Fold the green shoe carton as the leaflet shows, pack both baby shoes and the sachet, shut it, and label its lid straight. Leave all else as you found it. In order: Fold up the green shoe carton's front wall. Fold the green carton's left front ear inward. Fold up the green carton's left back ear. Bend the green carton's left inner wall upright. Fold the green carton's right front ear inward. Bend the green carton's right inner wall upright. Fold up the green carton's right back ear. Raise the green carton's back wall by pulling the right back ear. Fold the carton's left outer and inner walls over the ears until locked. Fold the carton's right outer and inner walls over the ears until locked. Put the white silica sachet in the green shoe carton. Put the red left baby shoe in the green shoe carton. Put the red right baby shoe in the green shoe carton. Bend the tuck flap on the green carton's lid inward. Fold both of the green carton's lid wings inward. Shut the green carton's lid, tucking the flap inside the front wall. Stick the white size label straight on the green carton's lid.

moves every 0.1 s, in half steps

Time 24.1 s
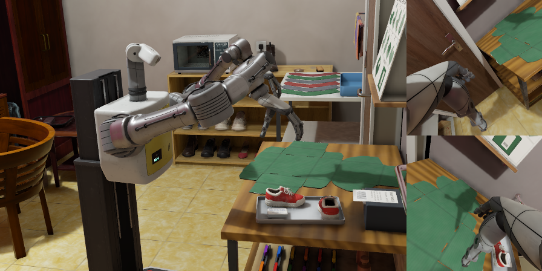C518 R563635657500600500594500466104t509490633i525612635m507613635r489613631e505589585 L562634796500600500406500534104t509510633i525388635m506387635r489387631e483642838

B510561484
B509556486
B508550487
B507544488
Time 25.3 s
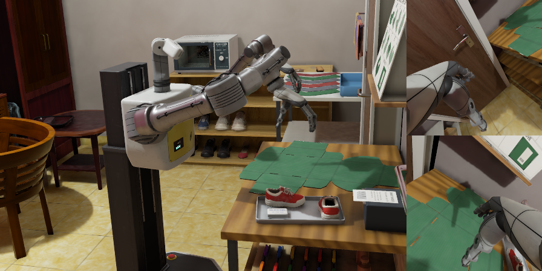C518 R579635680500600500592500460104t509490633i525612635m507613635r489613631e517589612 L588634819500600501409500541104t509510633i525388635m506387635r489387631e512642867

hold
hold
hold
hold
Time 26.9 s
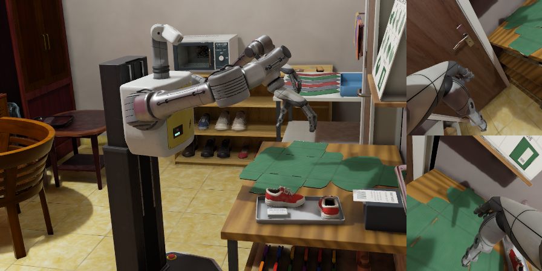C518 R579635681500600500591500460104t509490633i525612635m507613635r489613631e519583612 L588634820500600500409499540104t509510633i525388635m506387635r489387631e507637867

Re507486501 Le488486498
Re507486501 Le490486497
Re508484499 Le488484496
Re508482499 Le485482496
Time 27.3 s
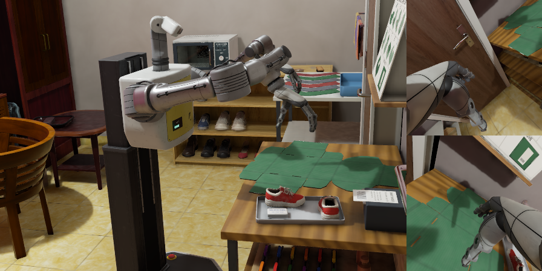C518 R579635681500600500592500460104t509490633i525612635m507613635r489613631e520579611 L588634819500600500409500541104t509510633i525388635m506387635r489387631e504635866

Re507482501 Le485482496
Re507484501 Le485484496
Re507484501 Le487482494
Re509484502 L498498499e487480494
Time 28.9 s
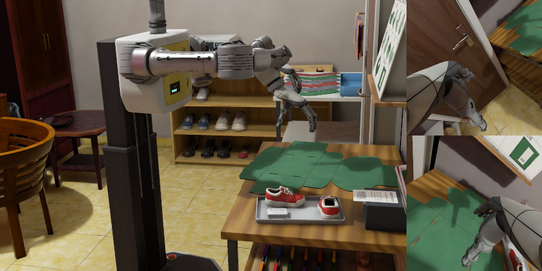C518 R579636681500600500592500460104t509490633i525612635m507613635r489613631e524565612 L588634819500600500409500541104t509510633i525388635m506387635r489387631e491619861

Re505486504 Le489480488
Re503484505 Le489478488
Re503484505 Le489478488
Re503486505 Le490478490
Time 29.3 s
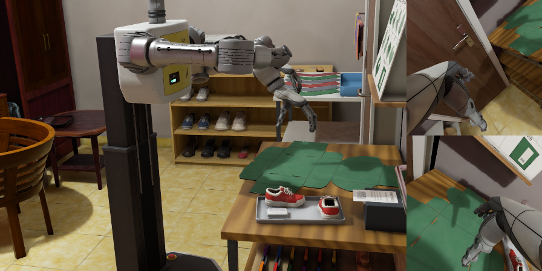C518 R579636681500600500592500460104t509490633i525612635m507613635r489613631e525561612 L588634819500600500409500541104t509510633i525388635m506387635r489387631e488614859

Re503488505 Le492478488
Re503486505 Le492478488
Re502484507 Le492478488
Re502486507 Le493478487
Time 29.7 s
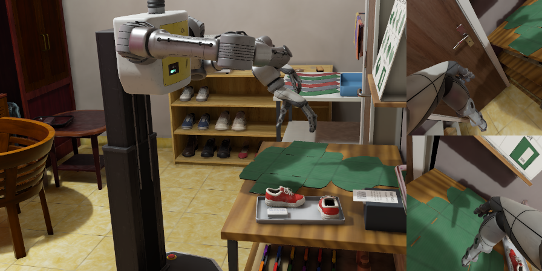C518 R579636681499600500592500460104t509490633i525612635m507613635r489613631e525558613 L588634819500600500409500541104t509510633i525388635m506387635r489387631e486609856

Re502486507 Le493478487
Re501486506 L496496499e493478487
Re501488506 Le494480488
Re501490506 L498496499e497482490
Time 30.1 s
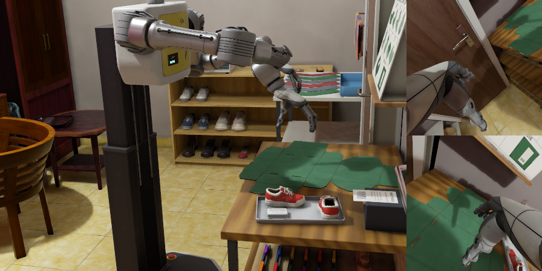C518 R579636681500600500592500460104t509490633i525612635m507613635r489613631e525555614 L588634819500600500409500541104t509510633i525388635m506387635r489387631e484605854

Re501492506 Le499484492
Re501492506 Le499486492
Re501492506 Le499486492
R496496499
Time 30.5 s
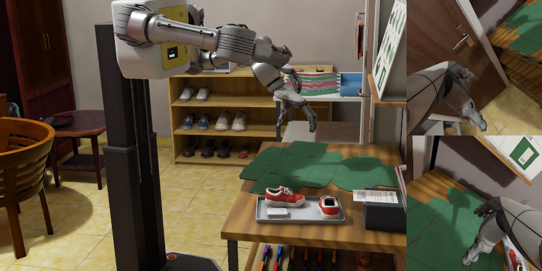C518 R579636681500600500592500460104t509490633i525612635m507613635r489613631e525553615 L588634819500600500409500541104t509510633i525388635m506387635r489387631e483602852

Re500494503 L496496499e499490494
Le499490494
hold
Re500498503 Le502496497
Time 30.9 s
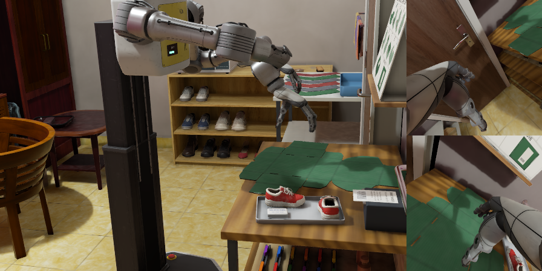C518 R579636681500600500592500460104t509490633i525612635m507613635r489613631e525552616 L588634819500600500409500541104t509510633i525388635m506387635r489387631e482600851

R498496499
hold
hold
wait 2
R494498501502502501500
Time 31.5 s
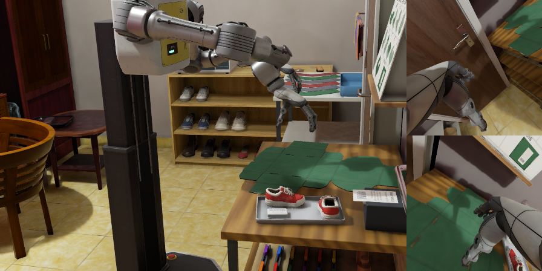C518 R579635681500600500592500460104t509490633i525612635m507613635r489613631e525551616 L588634819500600500409500541104t509510633i525388635m506387635r489387631e482599851

R488502506508504503500e500498500
R478506511515508507500e498500499
R468510518521514512500e498498496
R458512528530520517500e498496496
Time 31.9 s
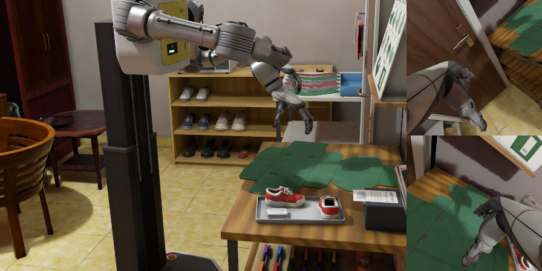C518 R575637684495599510589509455104t509490633i525612635m507613635r489613631e525551615 L588634819500600500409500541104t509510633i525388635m506387635r489387631e482599851

R449512536537528521500e498496496
R441508542543536526500e495496491
R436502549549546531500e493498489
R436492554554556538500e493492487
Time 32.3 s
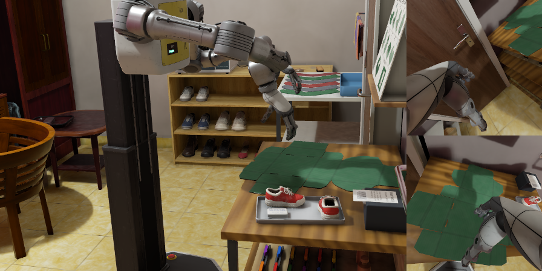C518 R565639692485592536574535443104t509490633i525612635m507613635r489613631e524550613 L588634819500600500409500541104t509510633i525388635m506387635r489387631e482599851

R440482557555566544500e493492487
R448470559555576549500e491494485
R458460559556586555500e488494480
R474452551555594559500e486494479
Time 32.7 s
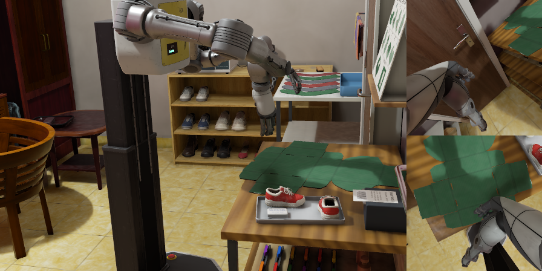C518 R553632708492561579515579441104t509490633i525612635m507613635r489613631e522548610 L588634819500600500409500541104t509510633i525388635m506387635r489387631e482599851

R496446543553602565500e488494483
R515446532549610573500e487496482
R535450517546614577500e487494482
R550458499542618579500e483500479
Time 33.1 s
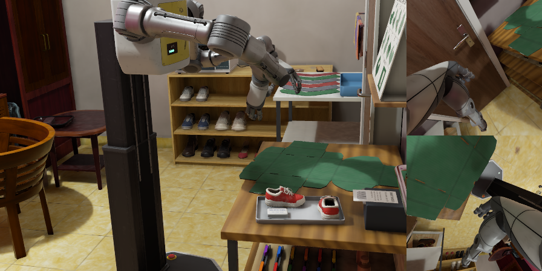C518 R556622715530539587449584481104t509490633i525612635m506613635r489613631e520546607 L588634819500600500409500541104t509510633i525388635m506387635r489387631e482599851

R563470481539620582500e483500479
R570484464538620584500e482500478
R572498445535620584500e482496478
R569510430532618582500e484500482
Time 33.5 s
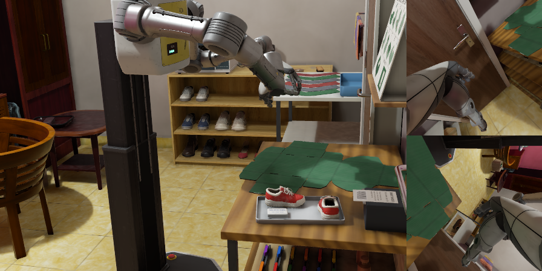C518 R572618709568551553427536558104t509490633i525612635m506613635r489613631e517544603 L588634819500600500409500541104t509510633i525388635m506387635r489387631e482599851

R561520421530614578500e485500483
R551530413528610574500e485498483
R541540407525606568500
R530542408523600561500
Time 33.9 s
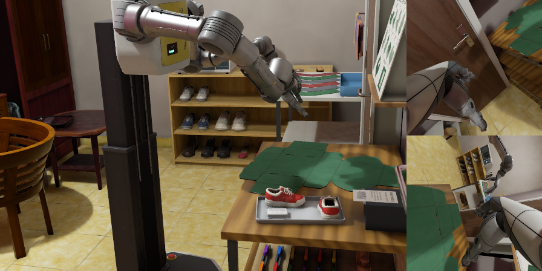C518 R585626689551585510498490599104t509490633i525612635m506613635r489613631e514543599 L588634819500600500409500541104t509510633i525388635m506387635r489387631e482599851

R517542411519592556500
R506540415517582549500
R499536425513572541500e489500488
R496532435509562533500
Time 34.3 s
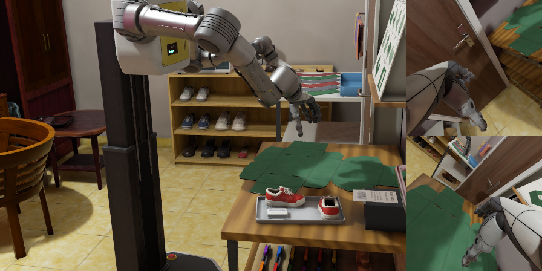C518 R586634673522598500554488584104t509490633i525612635m506613635r489613631e512541597 L588634819500600500409500541104t509510633i525388635m506387635r489387631e482599851

R491528447507550526500
R491520460505538519500
R492512475503524512500
R494504488499512507500
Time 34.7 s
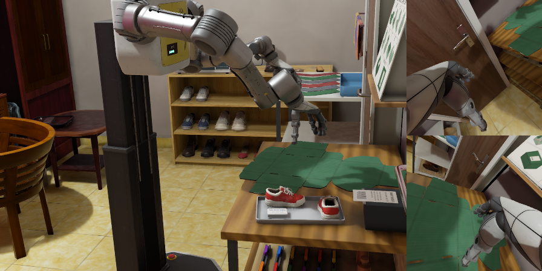C518 R584640663503600502580497559104t509490633i525612635m506613635r489613631e510542595 L588634819500600500409500541104t509510633i525388635m506387635r489387631e482599851

hold
R498498499500500500500
hold
hold
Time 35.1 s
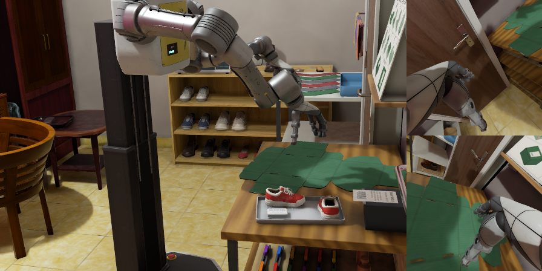C518 R584640662502600501581498558104t509490633i525612635m506613635r489613631e510541596 L588634820500600500409500541104t509510633i525388635m506387635r489387631e482599851

hold
hold
R494496498
hold
R496498499
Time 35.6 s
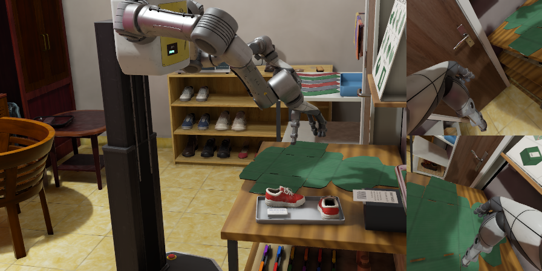C518 R584640662502600501581498558104t509490633i525612635m506613635r489613631e510541595 L588634819500600500409500541104t509510633i525388635m506387635r489387631e482599851

hold
hold
R498502499t500501500i500499500m500499500r500499500 L481502457498502496500t500499500i500501500m500501500r500501500
R497508498t501504501i500495501m500495500r500495500 L466508414495504491500t501495501i500505501m500505500r500505500
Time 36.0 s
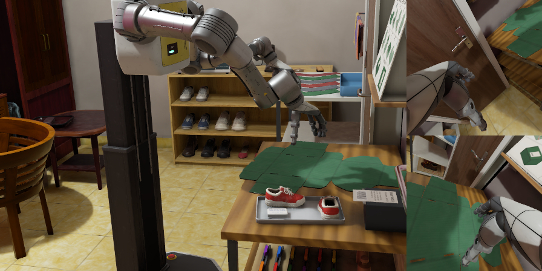C518 R584640662502600501581498558104t509490633i525612635m506613635r489613631e510541595 L587634817501600500409501541104t509510633i525388635m506388635r489387631e481600850

R496512499t501508500i500492500m500492500r500492500 L457510394493506489500t501492500i500508500m500508500r500508500
R496512499t502510500i500491500m500490500r500490500 L455508393492508488500t502491500i500509500m500510500r500510500
R497510500t502510500i500491500m500489500r500490500 L457510394492508488500t502490500i500510500m500511500r500510500e466548440
R497510500t502510500i500490500m500489500r500489500 L459512398493506489500t501495500i500505500m500511500r500511500e467550433
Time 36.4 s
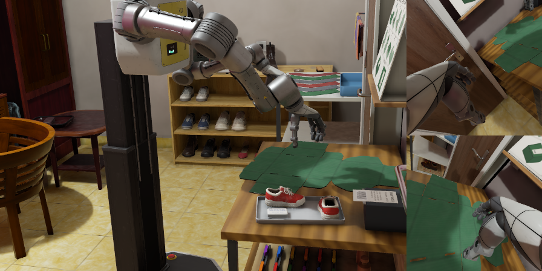C518 R584643662502600501581498558080t511503634i525599636m506599635r489600631e510544595 L578637791510599494412512545080t511497634i525401636m506401635r489400631e473610839

R498512499t501505500i500490500m500490500r500490500 L459512398493506489500t501495500i500505500m500505500r500505500e468548431
R498512499t501505500i500496500m500495500r500495500 L458512395492508491500t501495500i500504500m500503500r500504500e466544430
R498510499t500501500m501500500r500497500 L458510395490508490500i500502500e466540424
R496510499t500510500i500496500m500498500 L458510395492508488500t501486500i500507500m500505500
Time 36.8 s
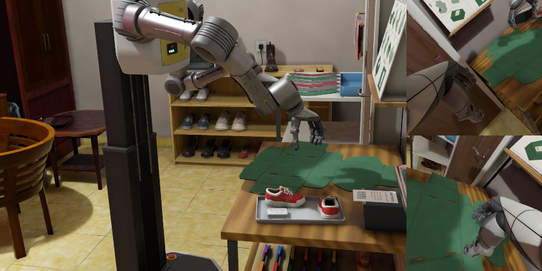C518 R584646662502600501581498558068t512508634i525593636m507593635r489592631e510546596 L570639769517598488415521549070t512492634i525405636m506406635r489406631e465620824

R496512499t500501500i500499500m500498500 L457512397493506489500t500498500i500501500m500501500
R497510500t500504500i500499500 L457510397492506491500t500502500
R497512500t500498500 L460510396492508491500t499506500i500498500e464516436
R498512499 L460512396492508488500e477504468
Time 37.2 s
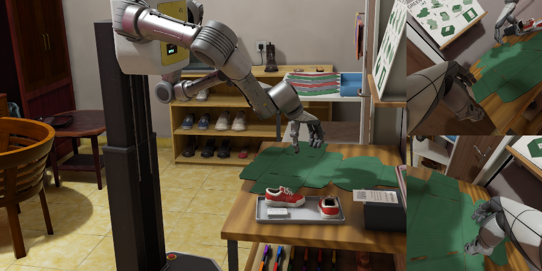C518 R584648662502600501581498558062t512512634i525591636m507591635r489592631e510549596 L563641750523596483419528551068t512490634i525406636m506407635r489406631e456625807

R499510502 L459512398492508488500e489500491
R498510503 L457514399492508491500e498502499
R499510502 L459512401492508491500e505504494
R499512502 L459512398490506490500e510506490
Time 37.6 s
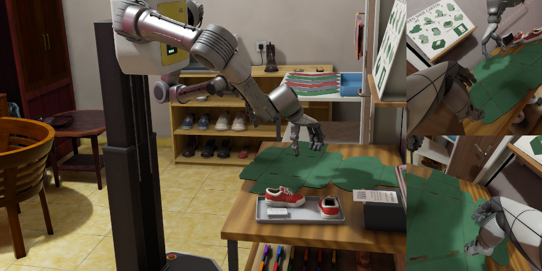C518 R584651662502600501581498558063t512511634i525591636m507591635r489592631e510552597 L554644725530592476425538554068t512491634i525406636m506407635r489406631e454625805

R499512502 L460512396490506490500e514510486
R497510500 L459514398492508488500e519512479
R498510499 L460512399492508488500e523514477
R497510500 L460512399490508490500e528516474
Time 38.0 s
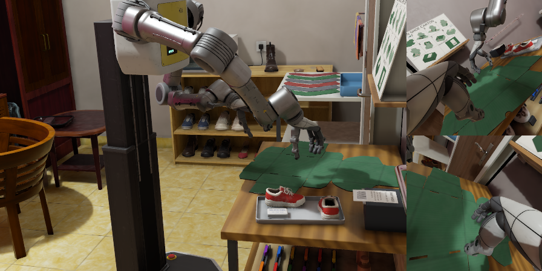C518 R584654662502600501581498558063t512511634i525591636m507591635r489592631e509554597 L547646705536589471430546555069t512491634i525406636m506407635r489406631e457627800

R499512502 L460512399492508491500e533518468
R499512502 L460514399492508491500e540518466
R499510502 L460514399490508490500e549520465
R499510502 L464512407492506491500e556518465
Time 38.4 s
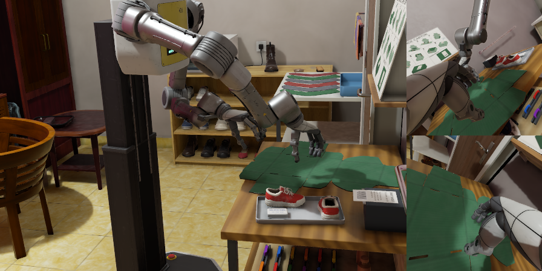C518 R584657662502600501581498558063t512511634i525591636m507591635r489592631e509557598 L538649680542583463438556555069t512491634i525406636m506407635r489406631e464631792

L476508443495504493500e542512477
L492502481
hold
hold
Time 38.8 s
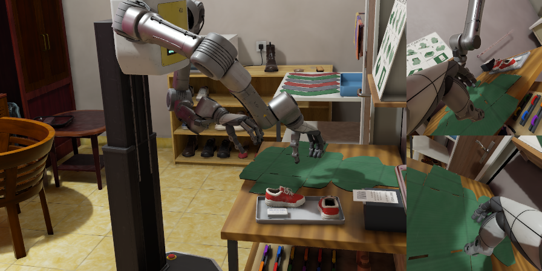C518 R584657662502600501581498558063t512511634i525591636m507591635r489592631e509557598 L536650675543582462440558555069t512491634i525406636m506407635r489406631e468632789

hold
hold
R500500503 L500498503
hold
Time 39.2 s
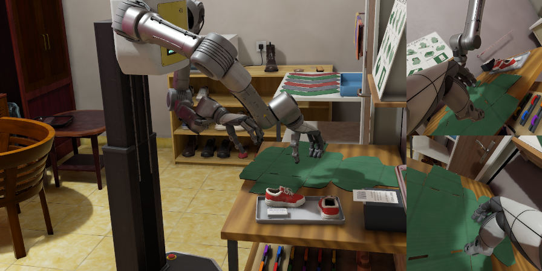C518 R584657662502600501581498558063t512511634i525591636m507591635r489592631e509558598 L537650676543582462439557555069t512491634i525406636m506407635r489406631e468633790

hold
hold
R493528502 L504520527e529500534
R490556503 L509540546e538496556
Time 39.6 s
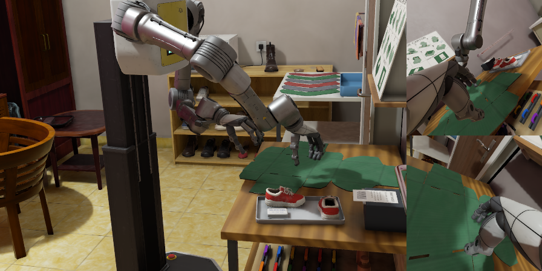C518 R583662662501600501581498558063t512511634i525591636m507591635r489592631e509559598 L537653679543582462439557555069t512491634i525406636m506407635r489406631e470632792

R492556504 L511540537
R498536503 L506526515
R498526503 L502520501
R497524500 L498520499
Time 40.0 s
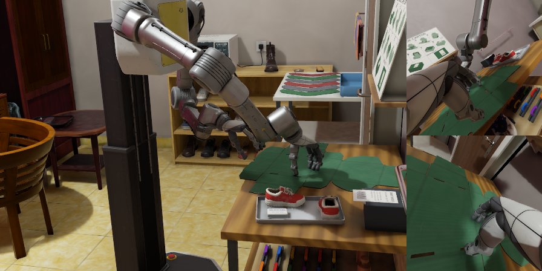C518 R583669662502600502581498558064t512511634i525591636m507591635r489592631e508568601 L539659682543582462440558555069t512491634i525406636m506407635r489406631e473632797

R497524500 L498518499
R497532500 L500518500
R497532498
R495532496t500502501
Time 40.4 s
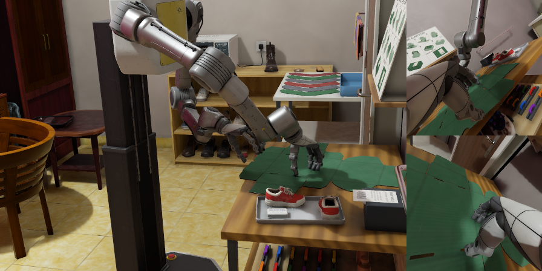C518 R583670663501600501581499558064t512510633i525590635m506590635r489592631e509568602 L538661682543582461440558555069t512491634i525406636m506407635r489406631e472632796

L504500498
Rm500502501
Rt500503501 L503500500
hold
L500512500
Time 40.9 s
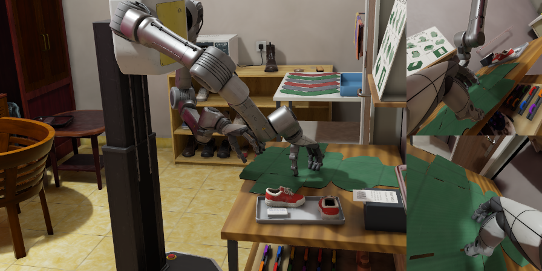C518 R583669663501600500581499558064t512510634i525590635m506590635r489592631e509568602 L538662682543582461440558555069t512491634i525406636m506407635r489406631e473632796

Rt500503501m500502501 L500536500
Rt500504501 L505542497
Ri501501500m500503501 L517526491
L522498489
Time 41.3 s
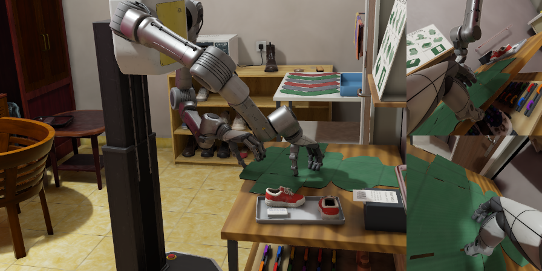C518 R583669663501600500581499558064t512510634i525590635m507590635r489592631e509568602 L540668681543582462440558555069t512491634i525406636m506407635r489406631e474632795

L515476494
Rt501504501 L520462501502498504500e513502500
Ri500501500 L541456507505492507500t501496500
L558456513510488510500t501494500
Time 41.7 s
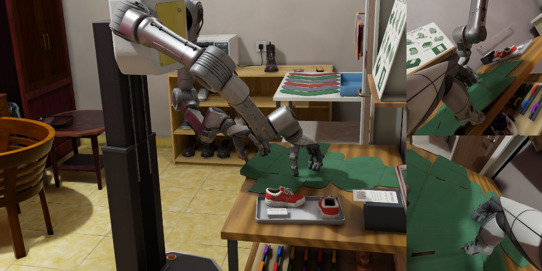C518 R583669662501600500582500558063t512512634i525592635m506592635r489592631e509568602 L544662681542583464437555554075t511498633i525406636m506407635r489406631e476633794

L566458517513486513500t501492501
L569466522513486516500t501491501
Rt500501500 L570472525515484517500t501491501
Ri500499500m501500501 L570478528515484520500t501492500e563502479
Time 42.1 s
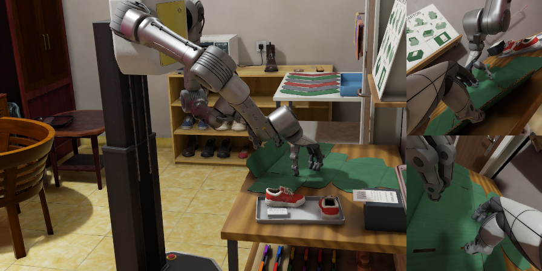C518 R584669662501600500582500558063t512513634i525592635m506592635r489592631e510568602 L557655686535590475425543551070t511493634i525406636m506407635r489406631e486634790

Rt500501500 L572484529515484520500e566500476
Rt500500501m502500501 L570490530515484520500e563500476
L570496530514484521500t501494500e570496479
L572502529514484521500e573492482
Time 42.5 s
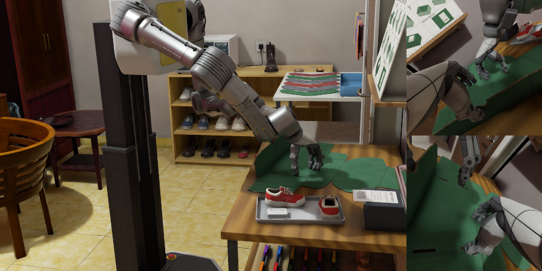C518 R584669662501600500582499558063t512512634i525591635m506592635r489592631e509568602 L570653693523596487414526544069t512491634i525406636m506407635r489406631e499634786

Rt500499500 L574510526512484520500e577488487
Rm501500501 L570520515509488515500t501495500e565488486
Ri500499500 L565532498505494507500e549490483
Ri500499501 L556544488503498502500e533492481
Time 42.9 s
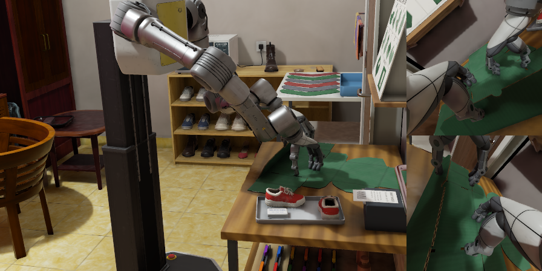C518 R584670663501600500582499558063t512511634i525590635m507591635r489592631e509568602 L582656696513599494409515538068t512491634i525406636m506407635r489406631e512632782

Rm500500502 L545556485e521496483
L532550489t501496500e513498490
Rt500499501 L517540498t501492501
Ri500499500 L512514502t502488501
